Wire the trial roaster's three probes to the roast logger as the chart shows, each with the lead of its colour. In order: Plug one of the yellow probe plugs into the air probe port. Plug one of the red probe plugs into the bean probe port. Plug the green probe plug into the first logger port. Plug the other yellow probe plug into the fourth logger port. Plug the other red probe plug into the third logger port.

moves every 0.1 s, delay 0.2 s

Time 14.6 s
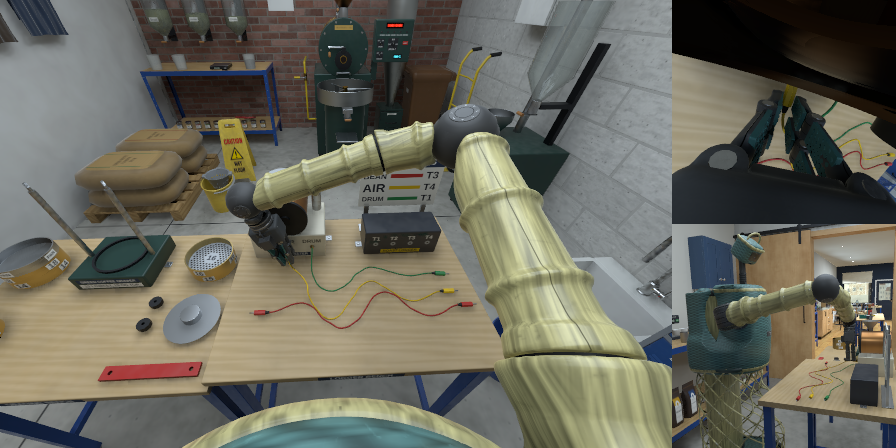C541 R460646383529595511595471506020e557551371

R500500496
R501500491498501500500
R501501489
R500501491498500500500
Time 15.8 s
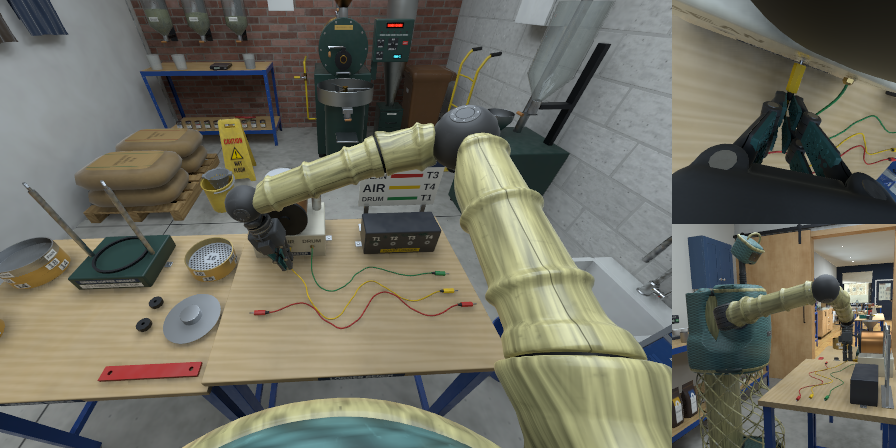C541 R461647378529596508595471506006e557551371

hold
R500499504
R499499508
R499500511502500500500
R499500514
R500500512
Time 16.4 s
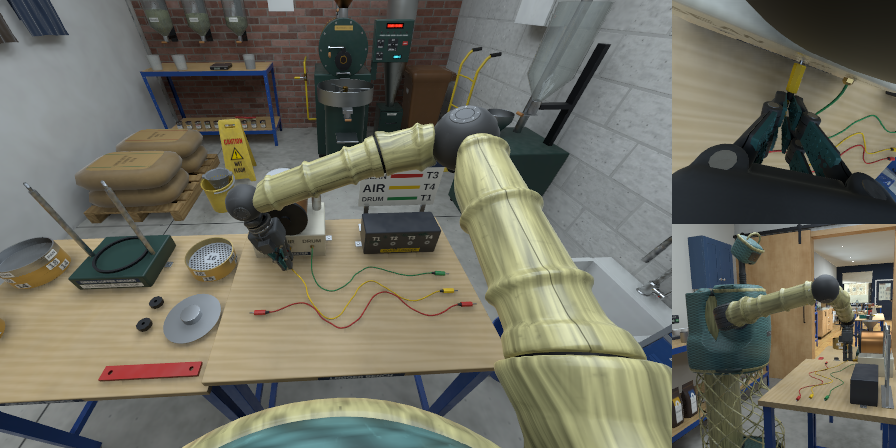C541 R461646380529595507595471506006e557552372

hold
hold
hold
R500500507
R500500504502500500500
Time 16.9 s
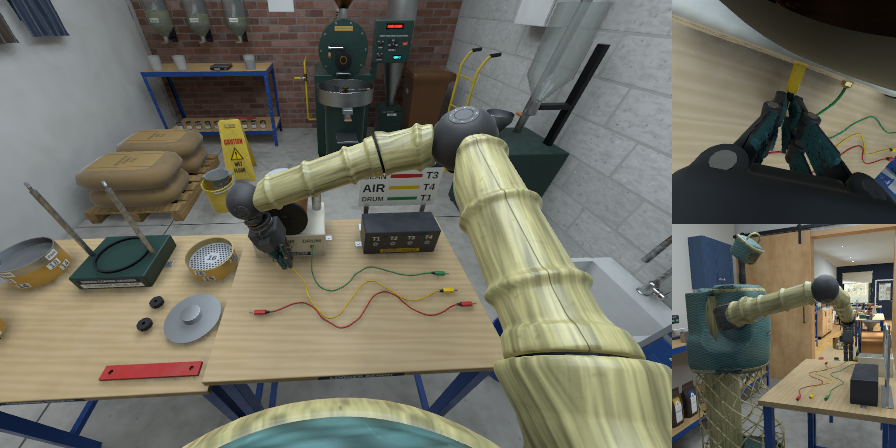C541 R461646380529595506595471506006e557552372

hold
R500500504
hold
hold
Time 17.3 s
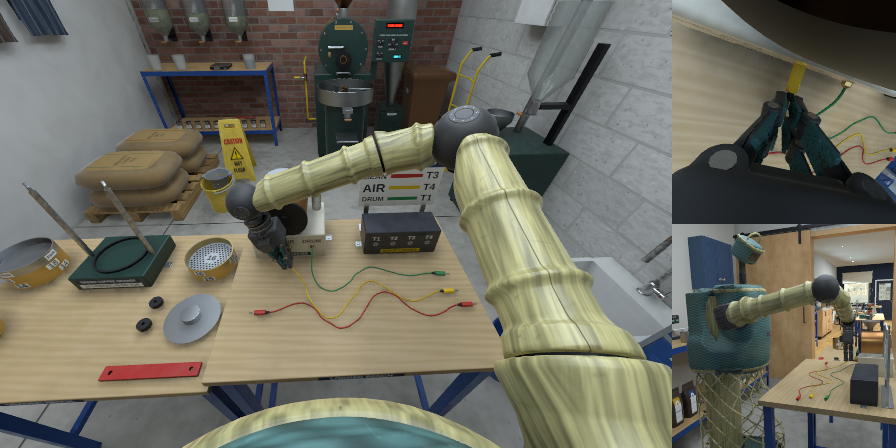C541 R461646379529595507595471506006e557552371

R500500501
R500500499500500500500
R500500498
hold
hold
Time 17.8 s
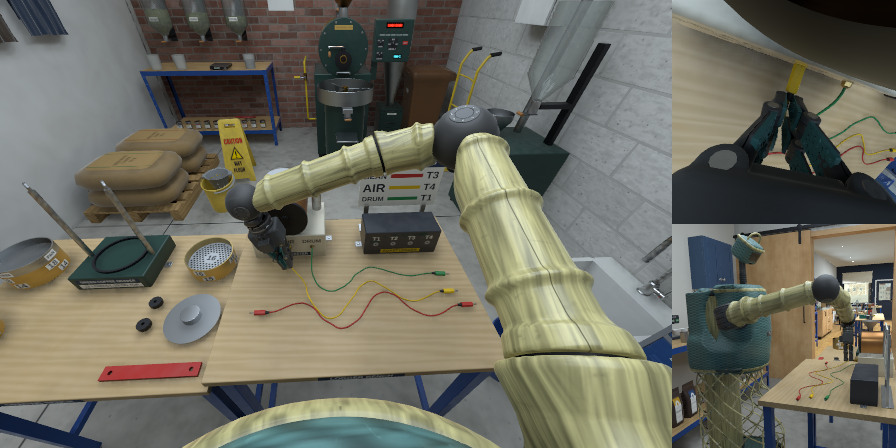C541 R461646379529595507595471506006e557551371

R500500498500501500526
hold
hold
hold
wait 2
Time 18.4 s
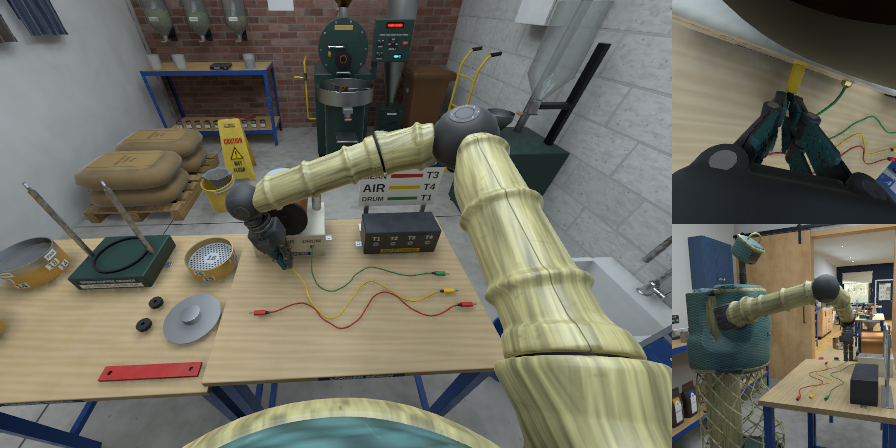C541 R461647379529595507595471505006e557551371

hold
hold
hold
hold
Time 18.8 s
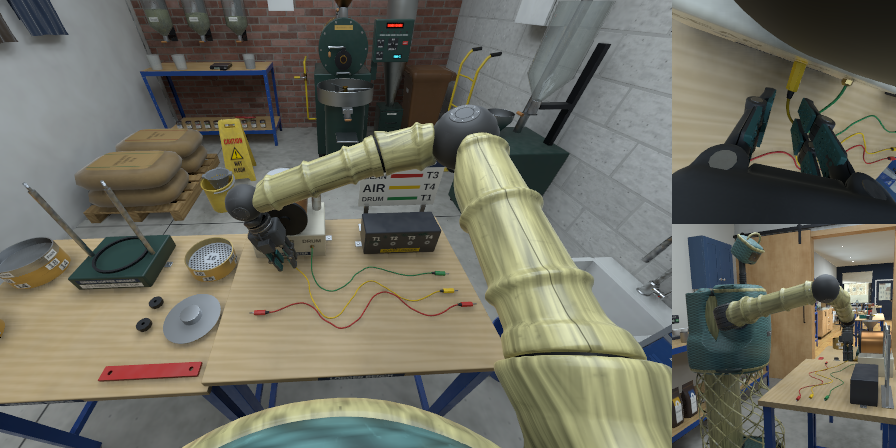C541 R461647379529595507595471505033e557551371

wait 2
R497492494e501500500
R495484488500498500503e500495499
R495483484499491501500e502492498
R495487482497483503505e505493498
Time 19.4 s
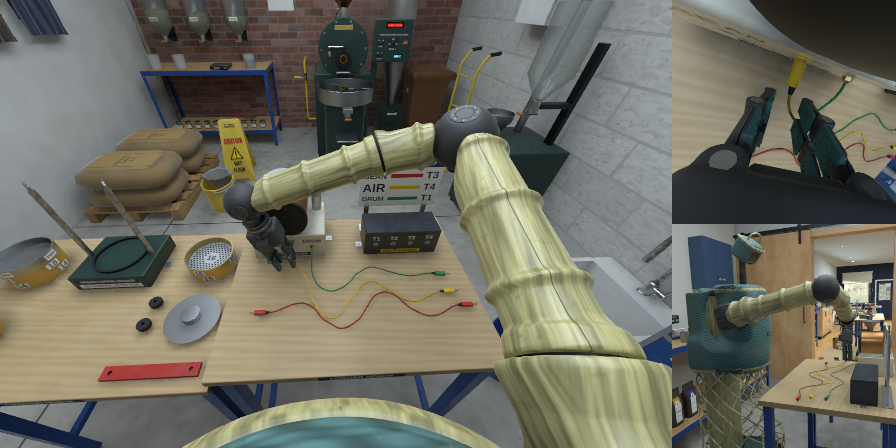C541 R460643376529595507595471506034e557551371

R495493481496477504500e509498499
R496496481496474504503
R496499479496472504500
R495500478496472504503
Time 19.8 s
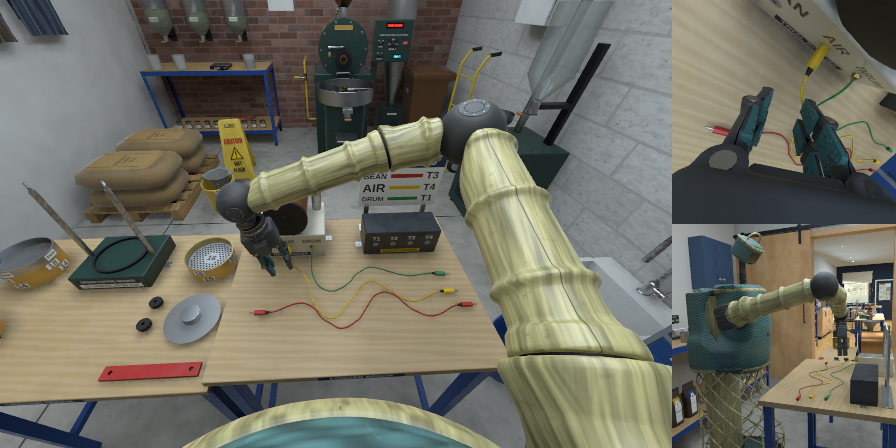C541 R458639368521597511590476538042e560549370

R496502477495472504500
R496503477495472505500
R496504479495473505500e512514502
R497504481495473504500
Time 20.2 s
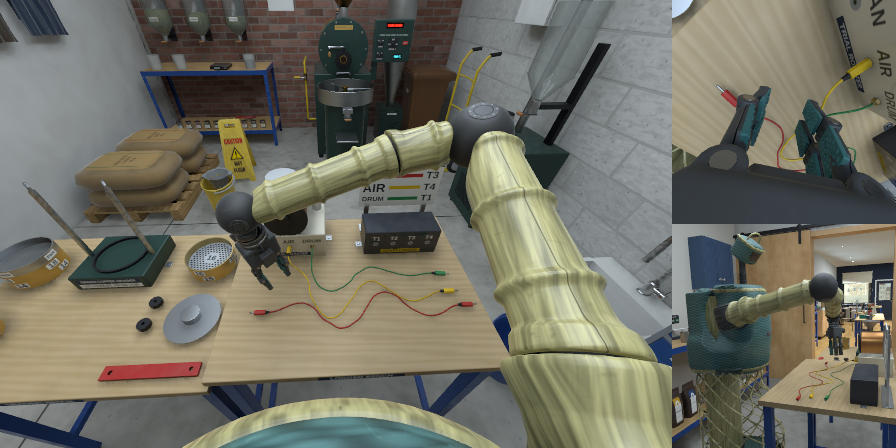C541 R456640357508599511562487577045e564551370

R497504484496472504500
R496505483496472504500
R496505482495473504500
R497505482495475504500
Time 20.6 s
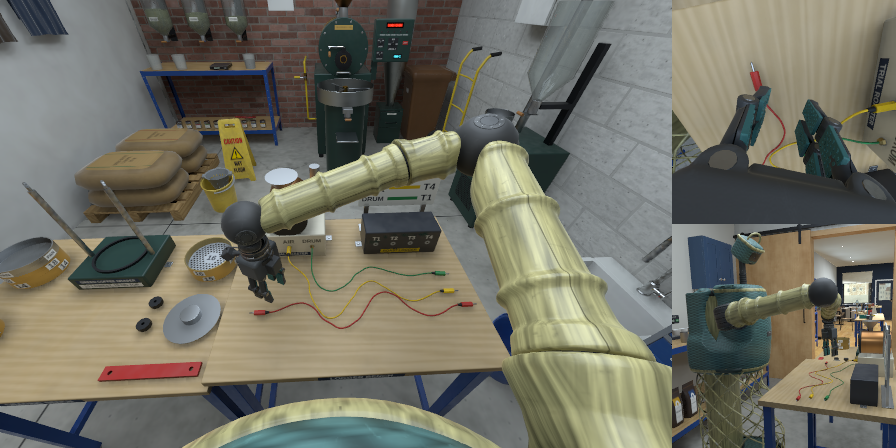C541 R454642350500600507530494595045e568557371

R498505485497479504500e506514501
R499504490498485503500e505512501
R499501495498492501500
R499500498
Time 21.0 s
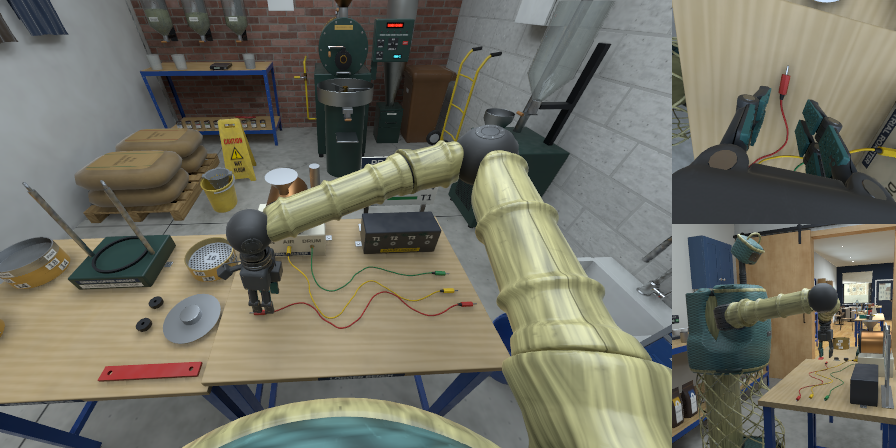C541 R453644344494600500497500600045e571562372

R499500499500500500500
hold
R500501500500500500495
R499507500
